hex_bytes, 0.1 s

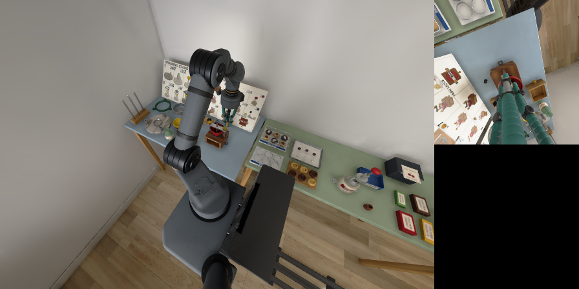R 62 636 587, -4 100 -7, -11 -7 -99, 21. Camera 846, 0 83 56, 100 0 0

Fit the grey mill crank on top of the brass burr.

8047FD81C800800800E7A
